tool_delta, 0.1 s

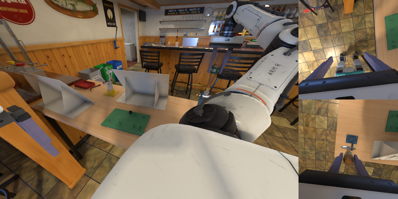R 369 185 555, 0 100 -1, -93 0 38, 44. L -262 237 64, 0 100 0, 41 0 91, 128. Base. Head -66 34. Camera 1394, 0 57 82, 100 0 0

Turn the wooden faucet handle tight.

R500500500500500498500 L500500500 B500500500 E500500
